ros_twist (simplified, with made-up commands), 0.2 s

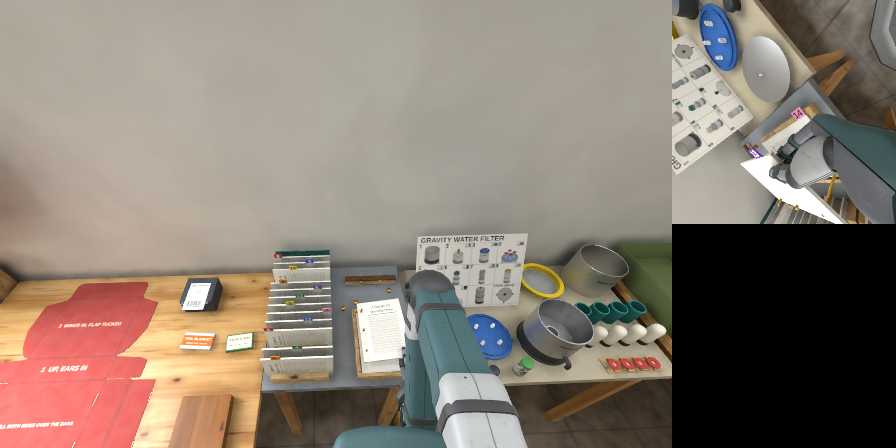R 416 36 126, 96 23 19, 22 -12 -97, 2, tips 16 38 125, 21 54 126, 4 54 125. Base. Camera 21 185 1028, 71 11 -70, 15 -99 0

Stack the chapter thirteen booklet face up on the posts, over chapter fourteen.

twist: {linear: {x: 0.000, y: -0.001, z: -0.068}, angular: {x: 0.00, y: 0.00, z: 0.00}}
gripper: {position: 0.000}
thumb: {thumb_x: 0.000, thumb_y: 0.000, thumb_z: 0.000}
index: {index_x: 0.000, index_y: 0.000, index_z: 0.000}
middle: {middle_x: 0.000, middle_y: 0.000, middle_z: 0.000}
cmd_vel: {linear: {x: 0.000, y: 0.000}, angular: {z: 0.00}}
